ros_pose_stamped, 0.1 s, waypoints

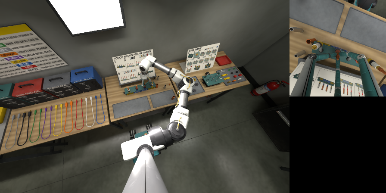R 559 -181 172, 0 0 -100, 21 98 0, 8, tips 0 -11 199, 9 5 199, -9 5 200. Base. Camera 49 -27 1073, 38 -12 -92, -30 -95 0
pose: {position: {x: 0.5589, y: -0.1809, z: 0.1724}, orientation: {x: -0.108, y: -0.994, z: -0.001, w: 0.001}}
gripper: {position: 0.0084}
thumb: {thumb_x: 0.0000, thumb_y: -0.0106, thumb_z: 0.1990}
index: {index_x: 0.0094, index_y: 0.0055, index_z: 0.1994}
middle: {middle_x: -0.0088, middle_y: 0.0054, middle_z: 0.1997}
base: {forward: 0.0000, left: 0.0000, turn_left: 0.000}

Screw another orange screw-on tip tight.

pose: {position: {x: 0.5591, y: -0.1805, z: 0.1733}, orientation: {x: -0.267, y: -0.964, z: -0.001, w: 0.002}}
gripper: {position: 0.0000}
thumb: {thumb_x: 0.0000, thumb_y: -0.0077, thumb_z: 0.1980}
index: {index_x: 0.0054, index_y: 0.0039, index_z: 0.1984}
middle: {middle_x: -0.0053, middle_y: 0.0034, middle_z: 0.1982}
base: {forward: 0.0000, left: -0.0007, turn_left: 0.000}
